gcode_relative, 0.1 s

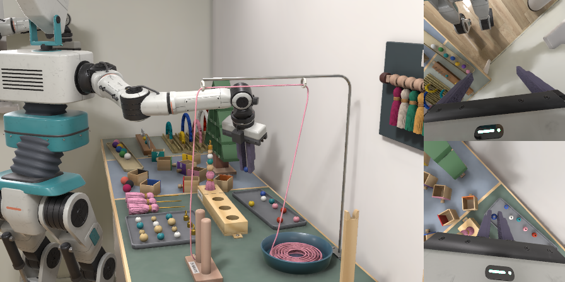R 37 -752 100, 39 3 -92, -24 -96 -14, 17. L 420 180 289, 0 0 -100, 0 100 0, 128. Base. Camera -1427 -1182 548, 91 34 -23, 35 -94 0

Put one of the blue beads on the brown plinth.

T1 G91 G1 X13.5 Y20.4 Z5.3 A1.5 B-0.4 C2.7 S11.2
